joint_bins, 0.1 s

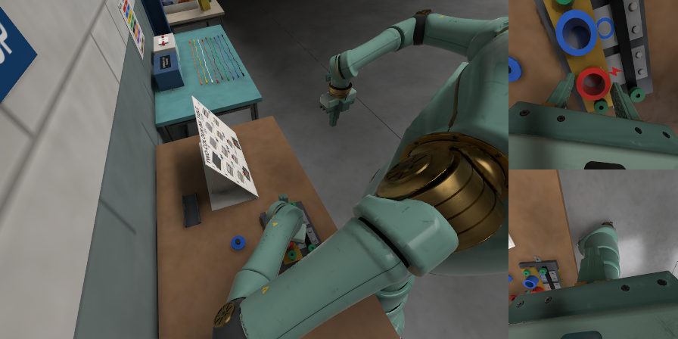R joints 80 41 -94 116 108 -101 127, 375 -156 233, 0 0 -100, -35 -94 0, 0. L joints 35 64 -83 123 60 -68 27, 262 244 69, 10 -16 -98, -86 -51 0, 60. Torso joints 511. Base. Camera 56 500 806, 51 -41 -76, -71 -70 -10

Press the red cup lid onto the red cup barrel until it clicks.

128 128 128 128 128 128 128 0 130 133 130 134 131 126 132 139 128 128 128 128
